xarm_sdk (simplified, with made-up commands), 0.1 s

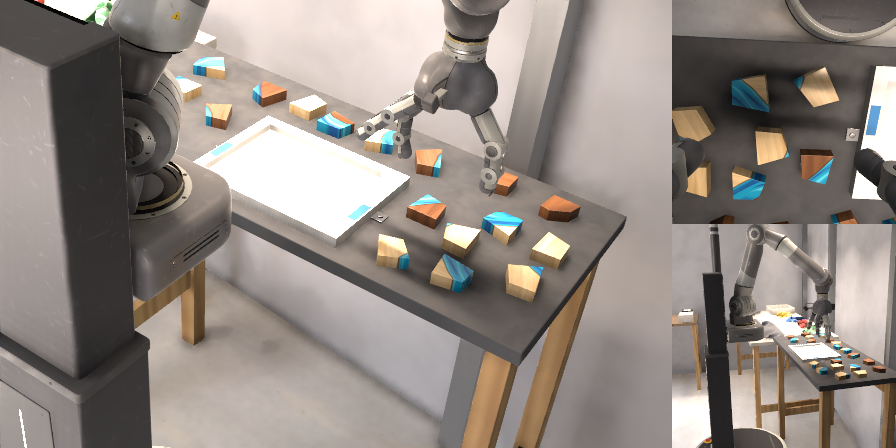R 425 -267 191, 0 0 -100, 1 100 0, 115, tips 0 -74 176, 30 125 157, 0 65 178, -30 125 157. Base. Camera -679 -729 926, 70 40 -59, 55 -83 9
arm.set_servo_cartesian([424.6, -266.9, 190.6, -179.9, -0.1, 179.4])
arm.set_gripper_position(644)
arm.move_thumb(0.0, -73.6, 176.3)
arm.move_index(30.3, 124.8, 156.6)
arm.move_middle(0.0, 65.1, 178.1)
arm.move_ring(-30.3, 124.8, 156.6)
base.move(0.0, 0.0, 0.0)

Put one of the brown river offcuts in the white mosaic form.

arm.set_servo_cartesian([444.3, -226.4, 180.3, -179.9, -0.1, 178.9])
arm.set_gripper_position(550)
arm.move_thumb(0.0, -66.1, 176.2)
arm.move_index(30.3, 124.5, 156.5)
arm.move_middle(0.0, 53.1, 178.0)
arm.move_ring(-30.3, 124.5, 156.5)
